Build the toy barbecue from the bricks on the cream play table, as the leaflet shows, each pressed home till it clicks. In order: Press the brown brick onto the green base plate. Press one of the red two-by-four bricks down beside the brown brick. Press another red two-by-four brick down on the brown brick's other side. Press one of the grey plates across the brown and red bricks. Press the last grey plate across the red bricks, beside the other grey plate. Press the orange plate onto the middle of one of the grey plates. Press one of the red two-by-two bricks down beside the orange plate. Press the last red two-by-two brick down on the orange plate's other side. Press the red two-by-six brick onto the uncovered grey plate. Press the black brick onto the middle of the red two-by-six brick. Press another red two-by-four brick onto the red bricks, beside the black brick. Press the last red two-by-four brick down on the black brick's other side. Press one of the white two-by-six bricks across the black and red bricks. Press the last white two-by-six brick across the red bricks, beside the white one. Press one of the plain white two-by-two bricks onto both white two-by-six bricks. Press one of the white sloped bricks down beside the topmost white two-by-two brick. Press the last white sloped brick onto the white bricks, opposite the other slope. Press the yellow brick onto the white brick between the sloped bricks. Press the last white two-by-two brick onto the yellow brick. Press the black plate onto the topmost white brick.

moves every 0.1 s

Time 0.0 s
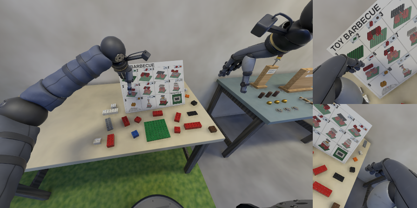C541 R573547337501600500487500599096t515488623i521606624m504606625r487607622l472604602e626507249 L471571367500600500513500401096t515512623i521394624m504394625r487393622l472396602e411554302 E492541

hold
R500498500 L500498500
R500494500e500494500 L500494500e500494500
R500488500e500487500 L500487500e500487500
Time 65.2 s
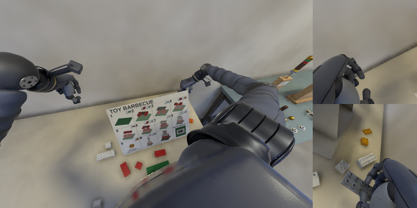C553 R557646385501600500400501494008t518531606i518562608m506545565r490542558l478541553e607577321 L426581322500600500537500407012t518472606i517434608m506456574r490460566l478461559e389576247 E463553

R500496491500505501500t500505498i501494497m500500499r500500499l500501499
R500499496t500503498i501496498
Rt500502499i501497499
Rm500499502r500500501l501499501
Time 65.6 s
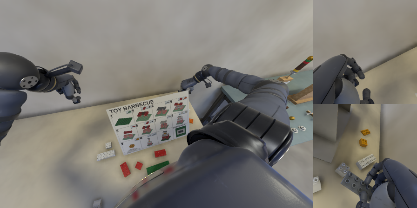C553 R557645383500600501400500497008t518531607i518562608m506545564r490542557l478542552e610572319 L426582322500600500537500407012t518472606i517434608m506456574r490460566l478461559e390576246 E463553

Rr500499502l501499502
Ri500497498m500500503
B495500500
B486500499
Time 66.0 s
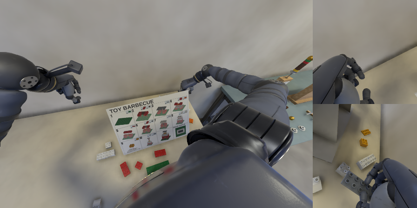C553 R557646382500600500400500497008t518531607i518562608m506544567r490541559l479541554e610572318 L426582321501600500537500407012t518472606i517434608m506456574r490460566l478461559e390575246 E463553

B475500497
R502498497500500500500 B464500495
B454500494
Rr500500501l500500501 B446500494
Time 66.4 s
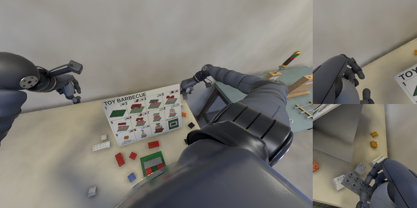C553 R557645383501600500400501497008t518531607i518562608m506544567r490541559l479541554e608572321 L426582322500600500537500407012t518472606i517434608m506456574r490460566l478461559e388576248 E463553

R501499499 B440500494
Ri501496499 B437501493
Rm500500499r500500499l501500500 B436501493
Ri501496498l501500499 B436501495
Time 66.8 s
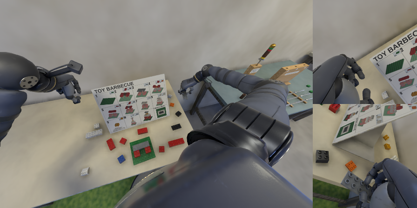C553 R557645383500600500400500497008t518531607i518562608m506544567r490541560l479541554e607573322 L426582322500600500537500407012t518472606i517434608m506456574r490460566l478461559e387576249 E463553

B439500496
Ri500497498 B445500495
Rm500500501 B452500495
Rr500500501l500500501 B461500496
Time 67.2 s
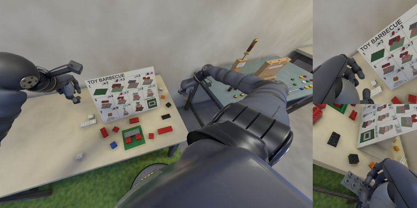C553 R557645383500600500400500497008t518531607i518562608m506544567r490541559l479541554e608573321 L426581322500600500537500407012t518472606i517434608m506456574r490460566l478461559e388576249 E463553

B471500497
B482500498
hold
hold
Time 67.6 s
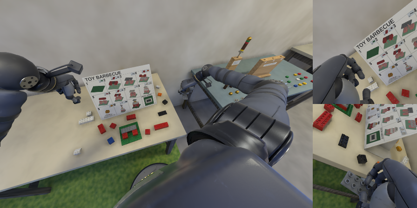C553 R557645383500600500400500497008t518531607i518562608m506544567r490541560l478541555e609573319 L426581322500600500537500407012t518472606i517434608m506456574r490460566l478461559e389576247 E463553

R497500502 B500500500
R490496499500502500500m500500499r500500499l500500499
R480491496500504500500i501496498
R464490492500508500500
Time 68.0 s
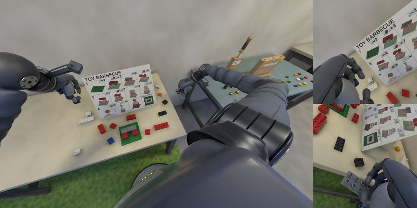C553 R550643382501600500400501501008t518530607i518562608m506544567r490541559l478541554e609572319 L426581322500600500537500407012t518472606i517434608m506456574r490460566l478461559e389576247 E463553

R449494489500512500500t500503498r500501499
R443498484500514500500m500500499
R443499480500516500500t500504498i501495498r500501499l501501499
R445501475500518500500m500500498r500501498l500501498
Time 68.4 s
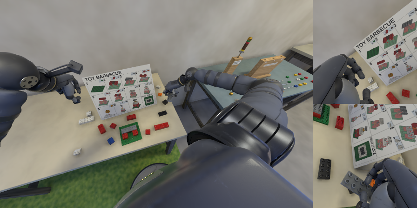C553 R527642374502600499403502524008t518531607i518562608m506544566r490542558l478541553e608573321 L426582322500600500537500407012t518472606i517434608m506456574r490460566l478461559e390576246 E463553

R446502472500520501500t500505497i501494497m500500498
R448503469500521501500
R450504467501521501500t500506497m500501498r500500499e478547494
R452504465501522501500
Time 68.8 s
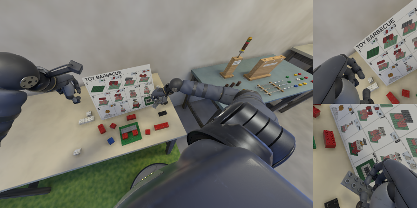C553 R504644360501600499415501552008t518531607i518562608m506545563r490543557l478542552e601587321 L426582322500600500537500407012t518472606i517434608m506456574r490460566l478461559e390576246 E463553

R454505463500523500500
R456505461500522500500
R457506460501521500500
R460507458501520499500
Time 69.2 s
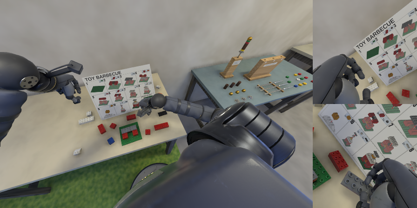C553 R484647343500600499436500577008t518531607i518562608m506545563r490543556l478542552e582612314 L426582322500600500537500407012t518472606i517434608m506456574r490460566l478461559e390576246 E463553

R462507455500519499500
R464508453500518500500
R467510453501516500500
R473510458501512499500e461518472
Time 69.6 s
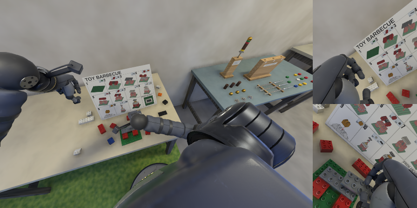C553 R469651323500600500458500591008t518531607i518562608m506545563r490543556l478542552e559627300 L426582322500600500537500407012t518472606i517434608m506456574r490460566l478461559e390576247 E463553

R479510465500509499500e471511478
R486510474500506500500
R491509482500503500500
R496507490
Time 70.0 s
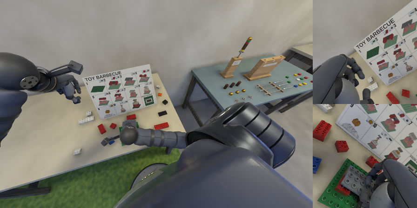C553 R463654312500600500466500594008t518531607i518562608m506545563r490543556l478542552e549631292 L426582322500600500537500407012t518472606i517434608m506456574r490460566l478461559e390576246 E463553

R499504496500501500500
R500502499
hold
hold
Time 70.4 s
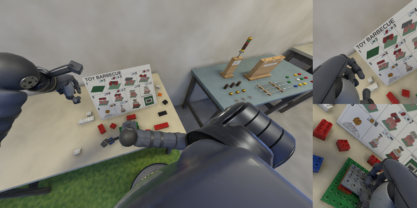C553 R463655312500600500466500594008t518531607i518562608m506545563r490543556l478542552e549631291 L426582322500600500537500407012t518472606i517434608m506456574r490460566l478461559e390576246 E463553

R502502501499498500500
R503505501499497499500
R502506502
R500506501
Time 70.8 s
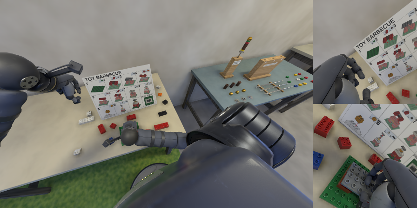C553 R464657312501600499464501593008t518531607i518562608m506545563r490543556l478542552e550631291 L426582322500600500537500407012t518472606i517434608m506456574r490460566l478461559e390576246 E463553

R500505501
R500504500
hold
hold
hold
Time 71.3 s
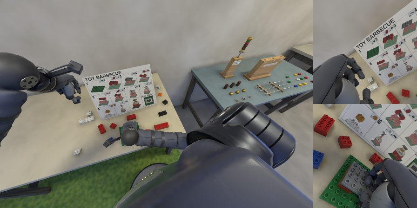C553 R464659313501600499464501593008t518531607i518562608m506545563r490543556l478542552e551631291 L426582322500600500537500407012t518472606i517434608m506456574r490460566l478461559e390576246 E463553

R501505500
R501509500
R502512500500500500500
R502515500
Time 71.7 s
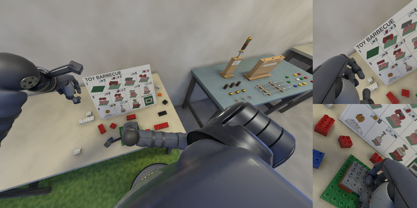C553 R464660313499600500464500593008t518531606i518563606m506545563r490543556l478542552e551631292 L426582322500600500537500407012t518472606i517434608m506456574r490460566l478461559e389576247 E463553

R502517500
R502518500
hold
hold
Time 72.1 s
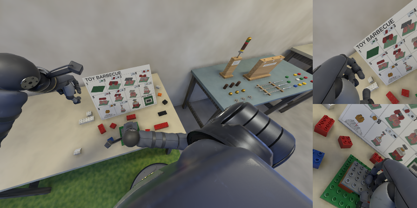C553 R463660313498600501464498593008t518531605i518563605m506545563r490543556l478542552e552631292 L426582322500600500537500407012t518472606i517434608m506456574r490460566l478461559e389576247 E463553

R502509501t500504499i500495500l500500499
R501502501t500501500i500498500l500500499
R501500501t500499500i500501500l500500501
Rl500500501
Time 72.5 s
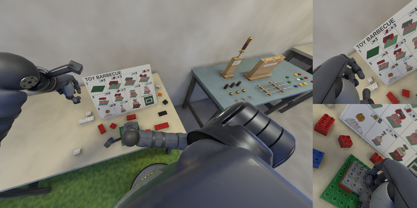C553 R465660312500600500464500593009t518530606i518563606m506545563r490543556l478541551e552631291 L426582322500600500537500407012t518472606i517434608m506456574r490460566l478461559e390576246 E463553

R500500500500500500500
R500498500
R499493500e497499505
R499489500
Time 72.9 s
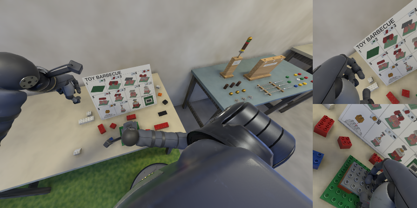C553 R464658313500600500464500593010t518530605i518564606m506545563r490543556l477541552e552631291 L426582322500600500537500407012t518472606i517434608m506456574r490460566l478461559e390575246 E463553

R499492500t500498500i500500501m500499504r500498502l500500501
Ri500501501m500499506r500499504l501498505
R500499500t500498501m500500506r500499503l501499504
Ri500501501m500500506r500499506
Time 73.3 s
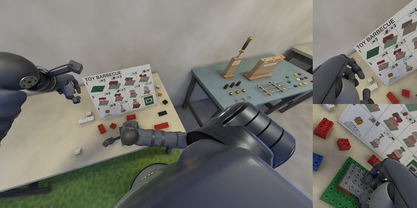C553 R464656313500600500464500593012t518528606i518565607m506545569r490541560l478540556e551631292 L426581322500600500537500407012t518472606i517434608m506456574r490460566l478461559e390575247 E463553

Rt500504501i500497501m500499506r500499506l501499504
Rt500505500i500496501
Ri500496501
Rt500503500i500496500
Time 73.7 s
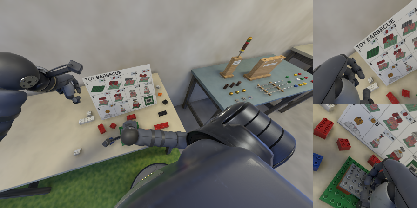C553 R464656313500600500464500593005t518532606i518561608m506543574r490540566l479539559e551631292 L426581322500600500537500407012t518472606i517434608m506456574r490460566l478461559e390576247 E463553

hold
Rt500502500
Rt500499499i500498499
Rt500501498i501496498m500500498r500500498l500500498
Rt500499500i500499500m500500501r500500501l500500501
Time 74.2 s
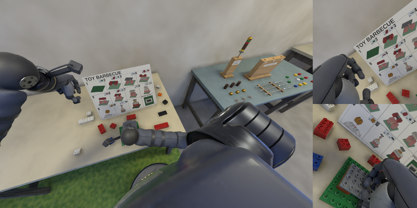C553 R464656313500600500464500593001t518534605i519557607m506543573r490540565l479539558e551631292 L426582322500600500537500407012t518472606i517434608m506456574r490460566l478461559e390576246 E463553

R500503500t500502499i500498499m500500499r500500499l500500499
R500505500t500501501i500502501m500500501r500500501l500500501
R501507500i500502501
R501509500
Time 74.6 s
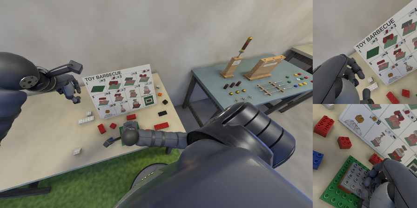C553 R464658313500600500464500593000t518535606i519558607m506543574r490540566l478539559e551631292 L426582322500600500537500407012t518472606i517434608m506456574r490460566l478461559e390576247 E463553

R501509500
R501510499499500499500
R502512499
R502513499i499502503
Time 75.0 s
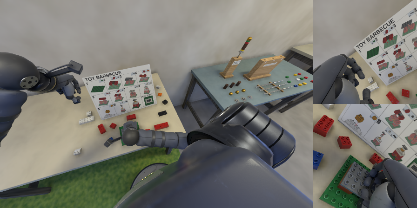C553 R464659313499600500464500593000t518536605i519558605m506543574r490540566l478539559e552631292 L426582322500600500537500407012t518472606i517434608m506456574r490460566l478461559e389576247 E463553

Rt499500501i499501502
Rt500503500i500499501m500500498r500500498l501500498
Rt500504500i500498501m500500497r500500497
Rt500504500m500500497l501501497
R502510498m500500498r500500498l501500498
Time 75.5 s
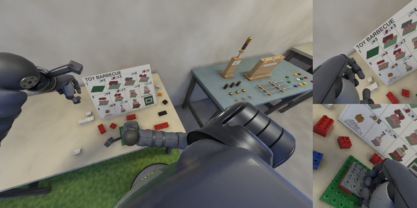C553 R464659314499600500464500593000t518538604i519557604m507543571r490540563l479539557e552631292 L426582322500600500537500407012t518472606i517434608m506456574r490460566l478461559e389576247 E463553

R502504499t500500501i500500502r500500499l500500499
R501496500t499496502i499502503m500500502r500500502l500500502
R500484500500500499500t499493503i499505504l500500502
R500475500t499494502
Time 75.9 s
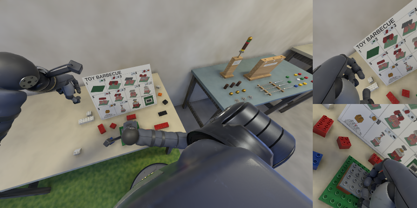C553 R464656313501600499464501593001t518535605i518559607m507543572r490540564l479539558e551631291 L426582322500600500537500407012t518472606i517434608m506456574r490460566l478461559e390575246 E463553

R500482500m500500502r500500502l500500502
R500494500i500501500
hold
hold
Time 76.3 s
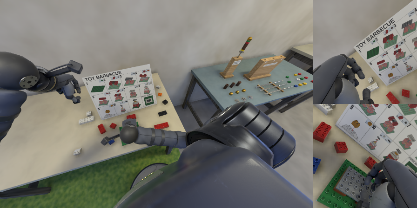C553 R464652313501600500464501593005t517532606i518562608m507543574r491540566l479539560e549631292 L426581322500600500537500407012t518472606i517434608m506456574r490460566l478461559e390575247 E463553

R501489502500499500500t500496500i499504500e498498507
R503477506500498500500e496496512
R507465517500497500500e496494518
R512458528500496500500e498491525
